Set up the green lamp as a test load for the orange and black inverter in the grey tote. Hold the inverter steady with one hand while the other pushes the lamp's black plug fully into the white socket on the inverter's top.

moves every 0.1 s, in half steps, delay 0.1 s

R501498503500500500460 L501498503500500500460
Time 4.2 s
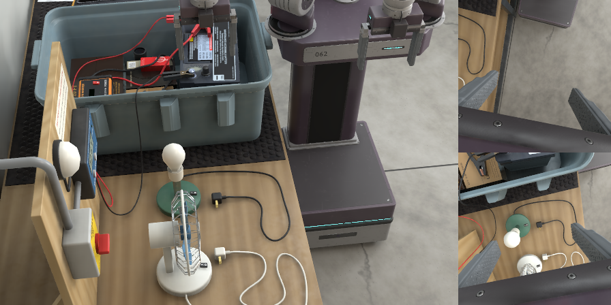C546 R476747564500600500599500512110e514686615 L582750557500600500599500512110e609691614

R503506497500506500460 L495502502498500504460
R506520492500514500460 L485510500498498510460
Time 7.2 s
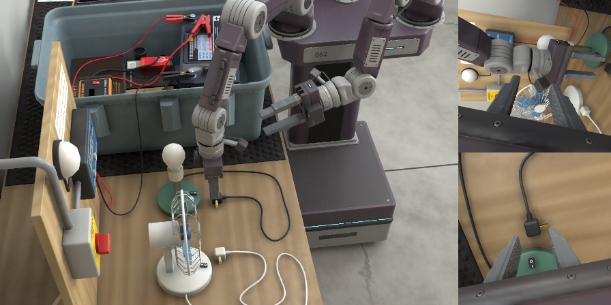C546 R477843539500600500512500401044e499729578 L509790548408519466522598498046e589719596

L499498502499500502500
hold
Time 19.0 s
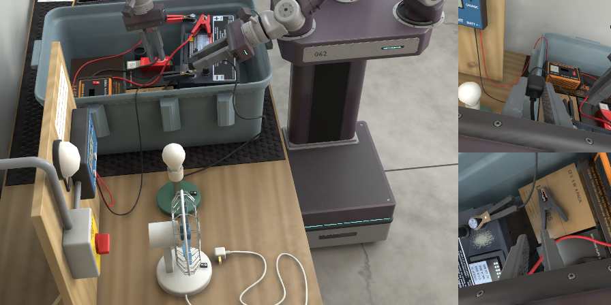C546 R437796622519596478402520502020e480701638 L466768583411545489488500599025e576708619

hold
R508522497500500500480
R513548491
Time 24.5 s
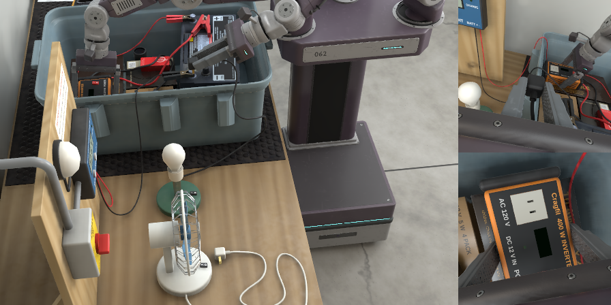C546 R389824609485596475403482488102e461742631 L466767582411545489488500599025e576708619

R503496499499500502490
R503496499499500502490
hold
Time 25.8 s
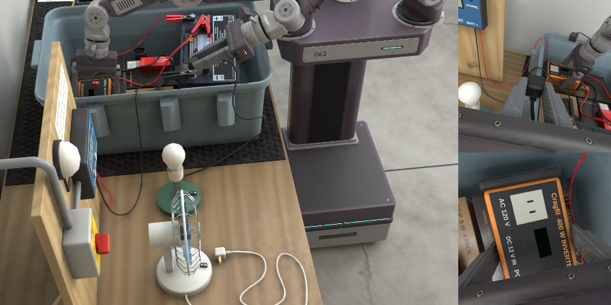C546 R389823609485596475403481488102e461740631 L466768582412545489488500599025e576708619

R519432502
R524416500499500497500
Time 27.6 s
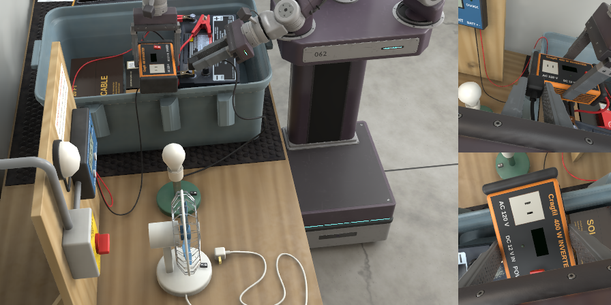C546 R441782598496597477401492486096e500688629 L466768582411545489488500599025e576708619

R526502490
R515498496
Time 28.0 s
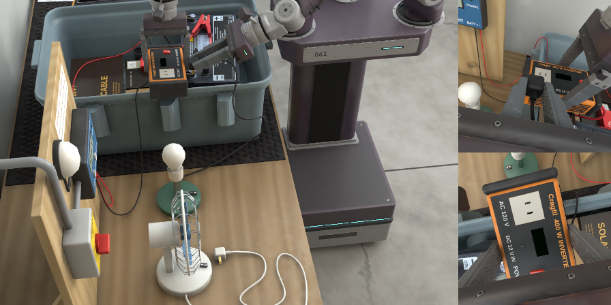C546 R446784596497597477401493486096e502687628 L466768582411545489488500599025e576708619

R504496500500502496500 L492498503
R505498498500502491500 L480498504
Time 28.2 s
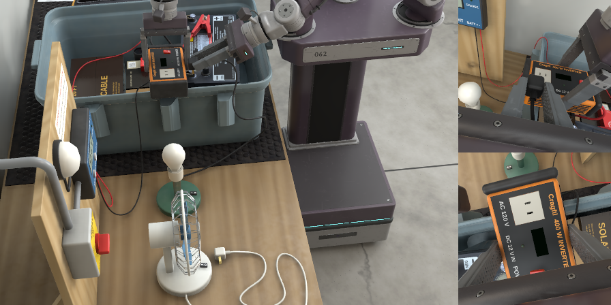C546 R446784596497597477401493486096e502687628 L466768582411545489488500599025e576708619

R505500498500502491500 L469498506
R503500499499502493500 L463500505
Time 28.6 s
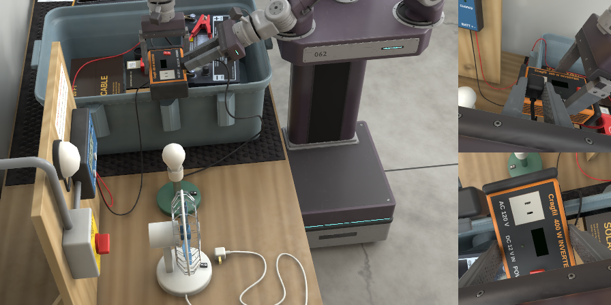C546 R446785595502598478401499486096e500688628 L460768583412546489488500599025e572713619

L464500506
R504496502 L470502504
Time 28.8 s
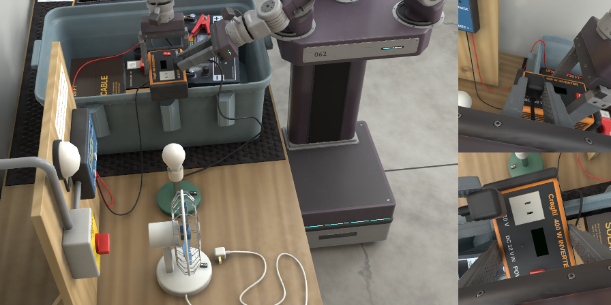C546 R446785595502598478401499487096e499688627 L455768584412546489488500599025e569717619

L477504503
L483504503
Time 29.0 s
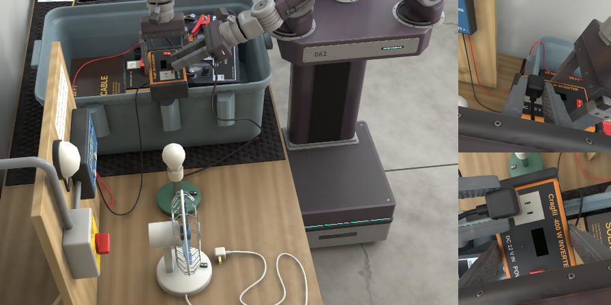C546 R447785595502597478401499487096e499688628 L452769584412546489488500599025e567721619

L490504502
L495504502
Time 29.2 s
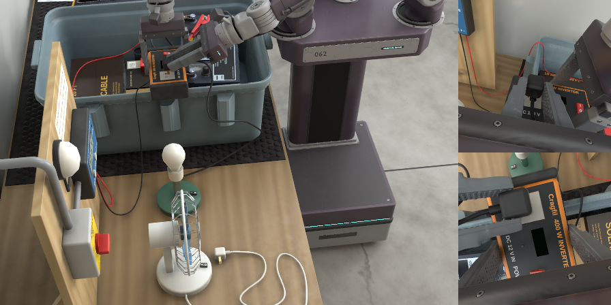C546 R446785595502597478401499487096e499688628 L449769584412545489488500599025e566724619

hold
hold
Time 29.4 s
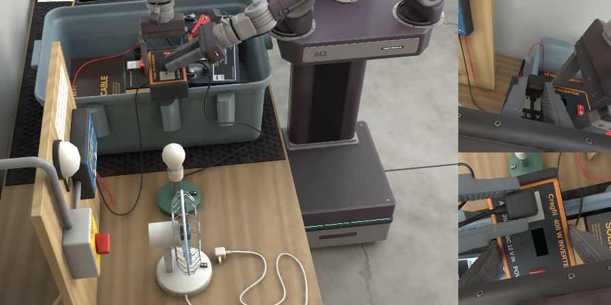C546 R446785595502597478401499487096e499688628 L448770584411545489488500599025e565726619

hold
hold
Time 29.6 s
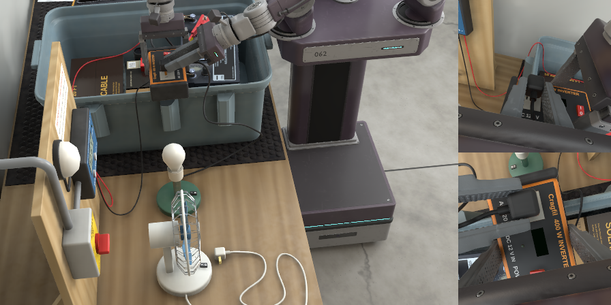C546 R447785595502597478401499487096e499688628 L448770584411545489488500599025e565726619

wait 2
L505496502
hold
L505498502
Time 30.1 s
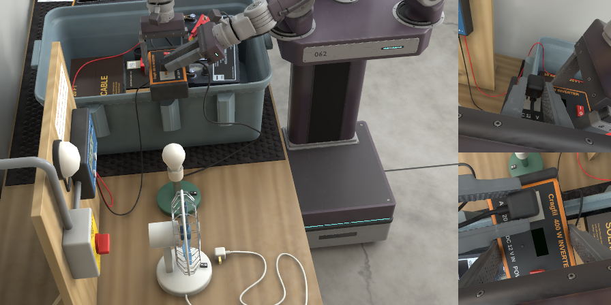C546 R447785595502597478401499487096e499688628 L448770584411545489488500599025e565726619

hold
hold
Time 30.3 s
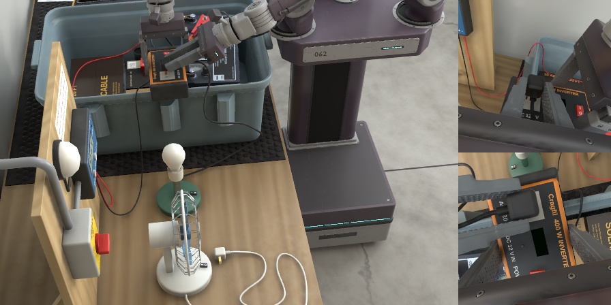C546 R447785595502597478401499487096e499688627 L448770584411545489488500599025e565726619

L506502501
L506504501500498500500
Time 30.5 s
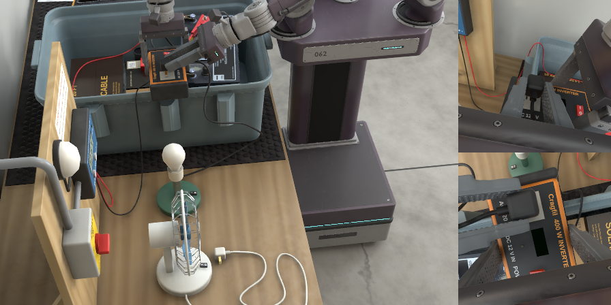C546 R447785595502597478401499487096e499688628 L448770584411545489488500599025e565726619

L504504500
L504504502
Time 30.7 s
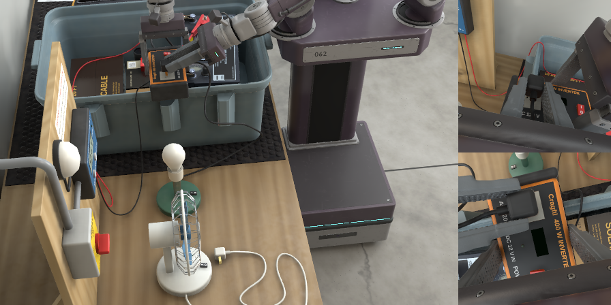C546 R447785595502597478401499487096e499688628 L448771584412545488487500599025e565725619

L505506502
L505508502501500503500
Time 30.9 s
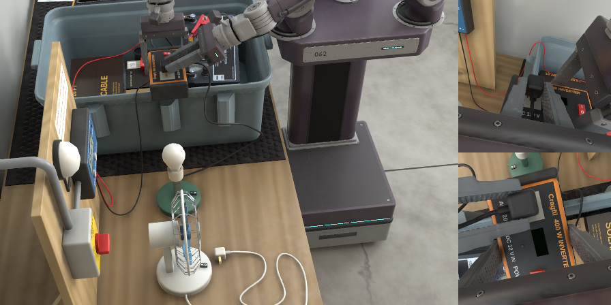C546 R447785595502597478401499487096e499688628 L448771584412545488487500599025e565726619

L504506502
hold
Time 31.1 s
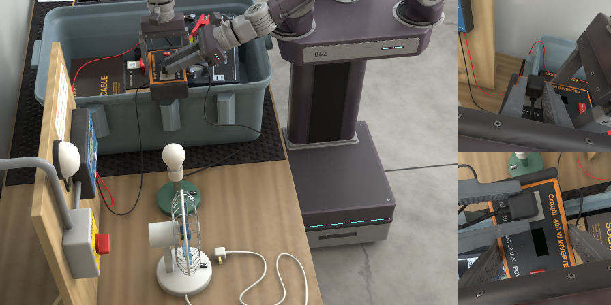C546 R447785595502597478401499487096e499688628 L448772584411545489487500599025e565726619

hold
L506500501
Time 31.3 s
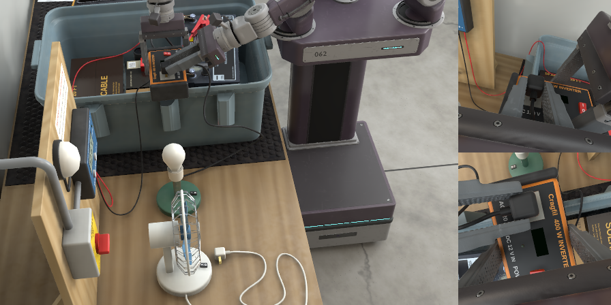C546 R447785595502597478401499487096e499688628 L448772584411544489487500599025e565726619

hold
hold
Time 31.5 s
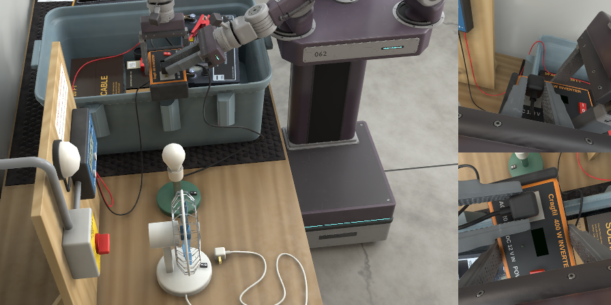C546 R447785595502597478401499487096e499688628 L448772584411544489487499599025e565726619

L505504502
L504508502
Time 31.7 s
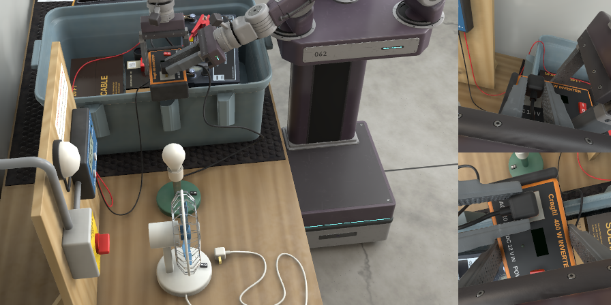C546 R447785595502597478401499487096e499688627 L448773584411544489487499599025e565726619

L504514502
L506518501
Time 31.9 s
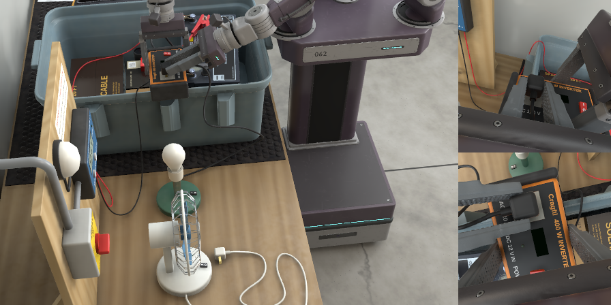C546 R447785595502597478401499487096e499688627 L448773584411544489487499599025e565726619

L506520501
L506520501
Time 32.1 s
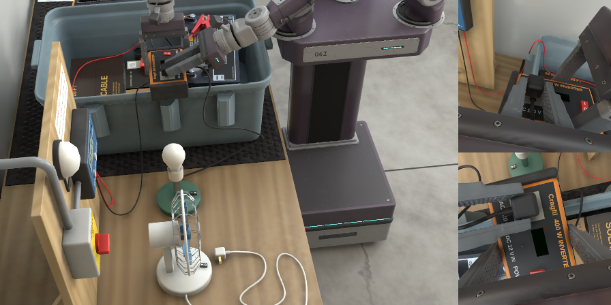C546 R447785595502597478401499487096e499688627 L448774584411543489487499599025e564727619

L506526501
L506530501
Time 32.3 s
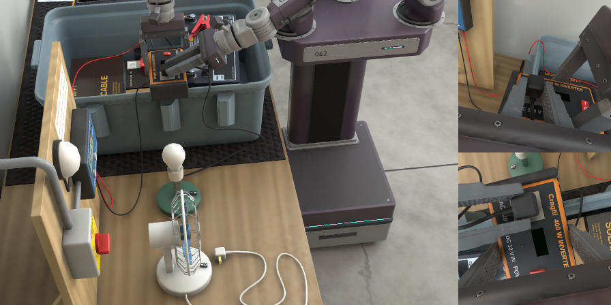C546 R447785595502598478401499487096e499688627 L448774584410543489487499599025e564727619

L506532501
L506528501
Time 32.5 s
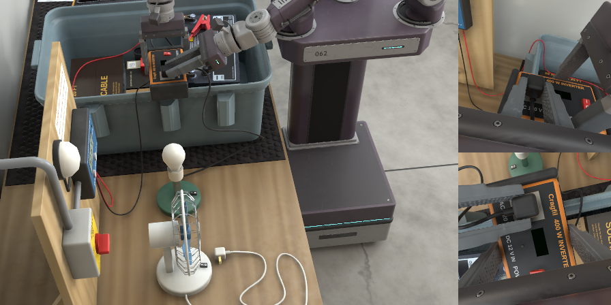C546 R447785595502597478401500487096e499688627 L448775584410543489487499599025e564728619

hold
L506524501
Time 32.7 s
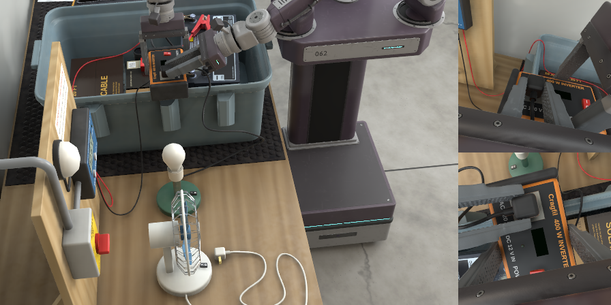C546 R447785595502597478401500487096e499688627 L448775584410542489487499599025e564728619

L506516501
L506508501
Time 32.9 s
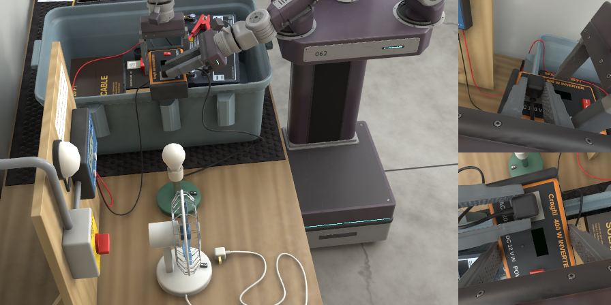C546 R447785595502597478401500487096e499689627 L448775584410542489487500599025e564728619

L506502501
L506496501
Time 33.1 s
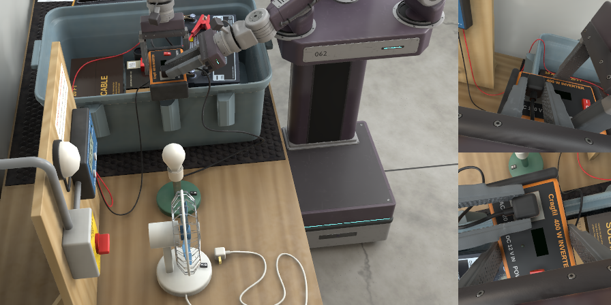C546 R447785595503597478401500487096e499688627 L448775584411544489487499599025e564728619

hold
hold
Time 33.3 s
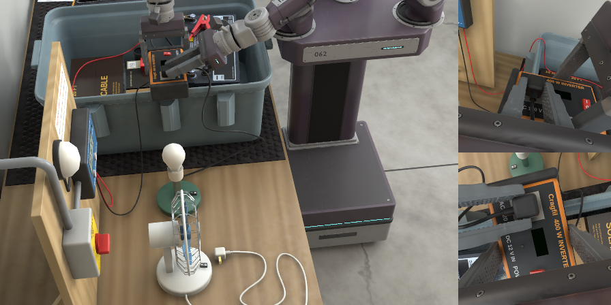C546 R447785595503597478401500487096e499688628 L448775584411544488487500599025e564728619

hold
hold
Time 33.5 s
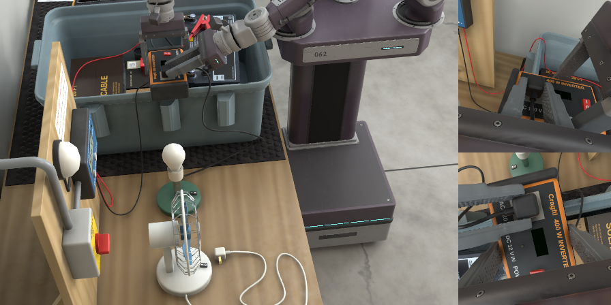C546 R447785595503597478401500486096e499688628 L448775584411545488487499599025e564727619

L505496502500500500510
L505496502500500500507
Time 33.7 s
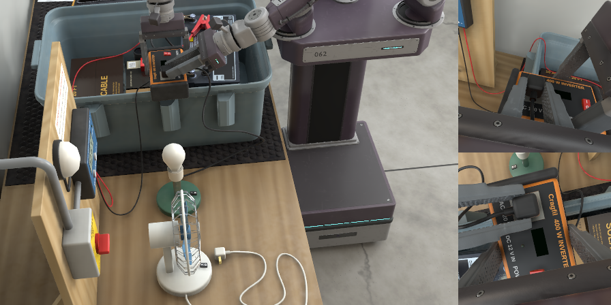C546 R447785595503597478401500486096e499688628 L448775584411545488487499599025e564727619

hold
L506498501
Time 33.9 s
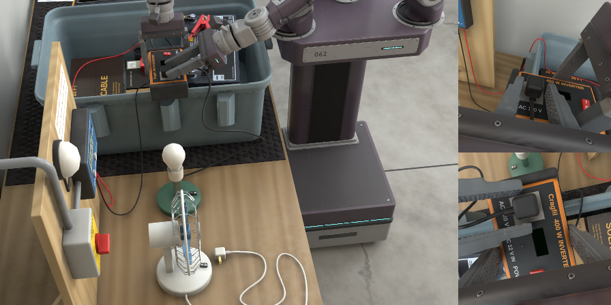C546 R447785595503597478401500487096e499688627 L448775584411545488487499599032e564727619

L506496501
L513490501
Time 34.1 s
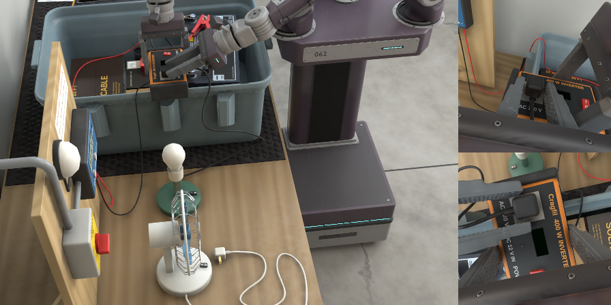C546 R447785595503597478401500487096e499688627 L448775584411545488487500599032e564727619

L523482504
R501492503 L533474504
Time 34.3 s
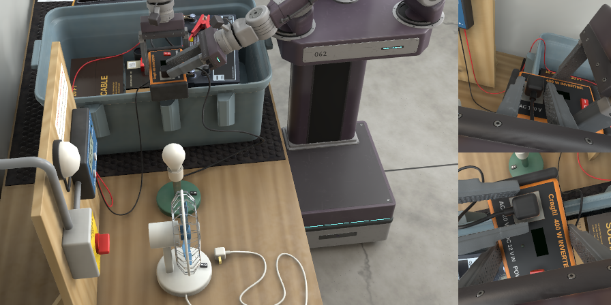C546 R446785595503597478401500487096e499688628 L449774584411545488487499599032e565726619

R498488504 L542470504
R490478507 L553466500
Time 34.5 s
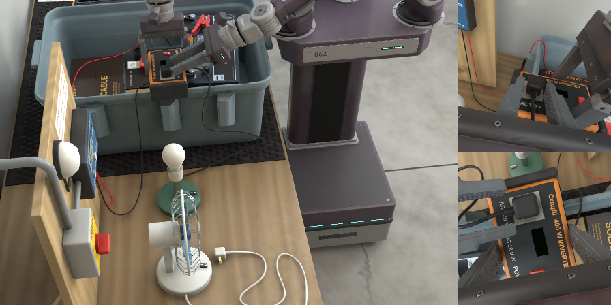C546 R446785595503598478401500487096e499688628 L453771585411544488487499599032e567721620

R481472509 L563464496
R463470514 L575466490
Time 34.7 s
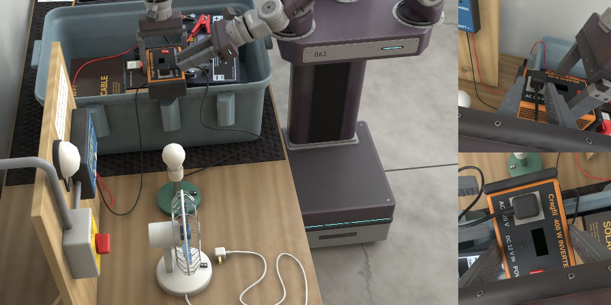C546 R445783596503598478401500487096e499688628 L458767584411544488487500599032e570715620

R445474519499502502500 L582470484501500498540
R428482524498502504500 L582476480501500498540
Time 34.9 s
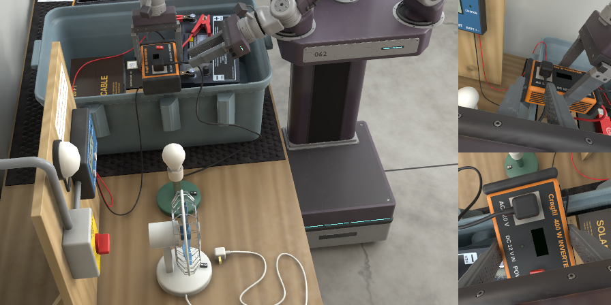C546 R440780598503598478401500487096e497689628 L466764583411544488486500599032e575708620

R416490526498500505500 L577482480500502500540
R409494527499500506500 L561488482500502500540
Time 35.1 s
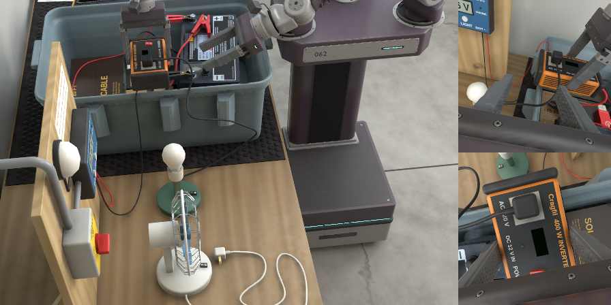C546 R432779600502597478401499487096e492692629 L474761580411544488486499599072e581703620

R406494528499502506500 L543492487501500498534
R409500527499502506500 L525496494501500498500
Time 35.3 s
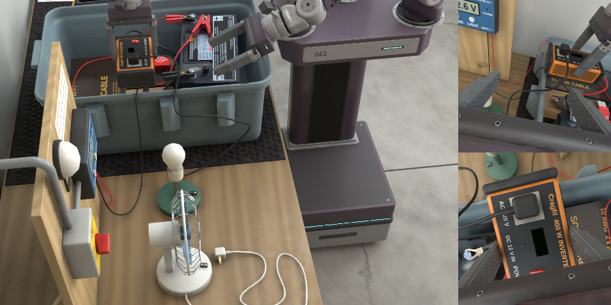C546 R422779603500597478401497487096e485697629 L479760578411544488487500599110e585700619

R414510525499500508500
R427528522499500508500
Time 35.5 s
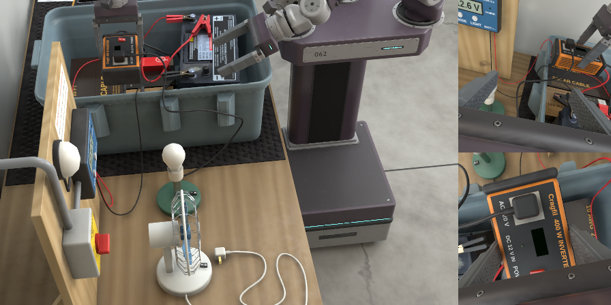C546 R413780606499597477401496487096e478704630 L481760578411545488487499599110e586698619

R441544515499502508500
R454560510500502509500
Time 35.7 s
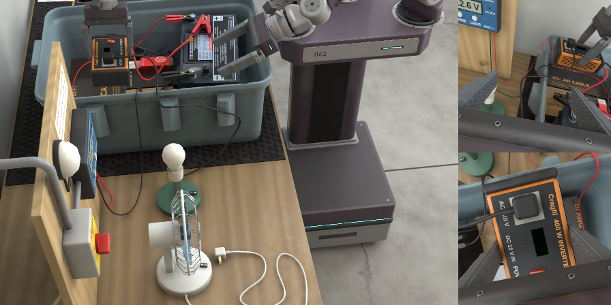C546 R405784608497597477401494487096e472712631 L481760578411545488487499599110e586698619

R463570505500500511500
R467574505498500510500
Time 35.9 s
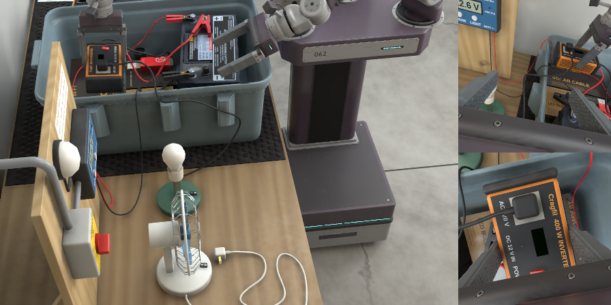C546 R400792608494597477401491488096e469718631 L481760578411545488487499599110e586698619

R470574504499500508500
R472570503499500506500
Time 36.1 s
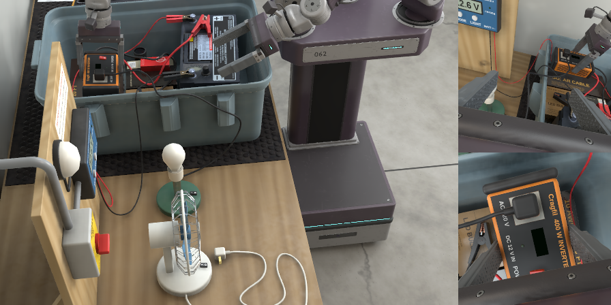C546 R397800609491597476401488488096e467722631 L481760578411545488487499599110e586698619

R477564503499500506500
R482552501
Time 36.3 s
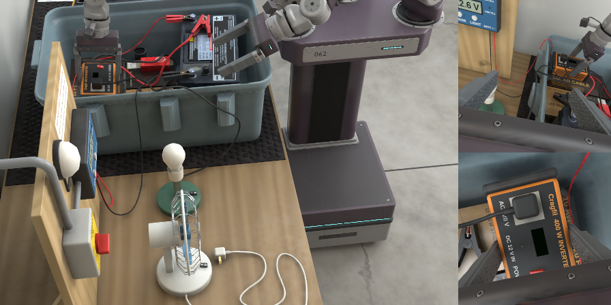C546 R394808609490597476402487488096e464729631 L481760578411545488487499599110e586698619

R487540499
R494530499
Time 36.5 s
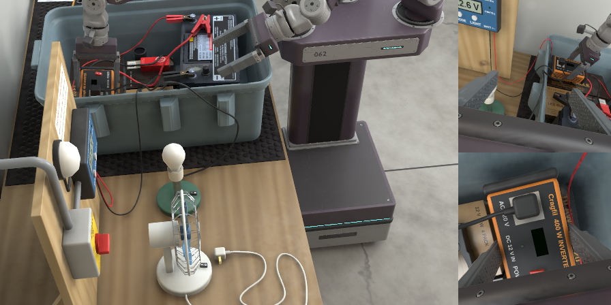C546 R392814609489596476402486488096e463734631 L481760578411545488487499599110e586698619

R498522499
R500512500
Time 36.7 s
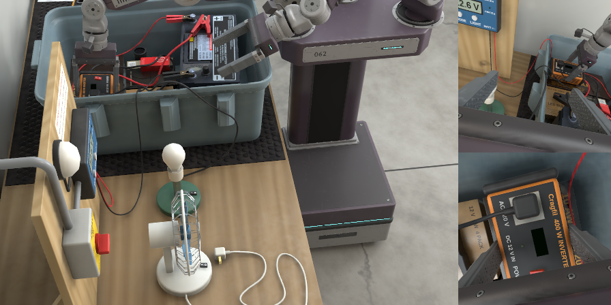C546 R391818609489597476402486488096e462739631 L481760578411545488487499599110e586698619

R502508501499500502510
hold
